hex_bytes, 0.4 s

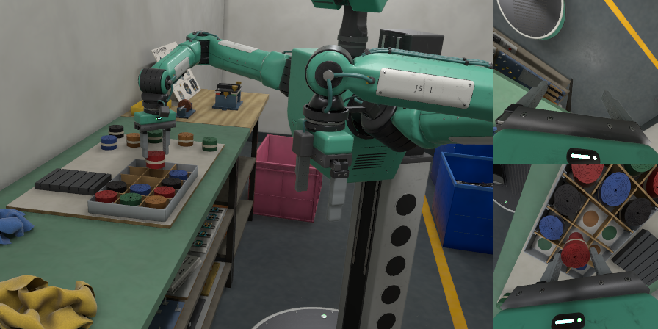R -244 481 1421, 0 100 1, -81 0 -59, 56. L 132 326 768, 0 100 0, 32 0 -95, 110. Base. Camera 594, 2 34 94, 100 -5 0

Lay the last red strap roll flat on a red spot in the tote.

82281982A8008008009478037FC7FD800800800000800800800
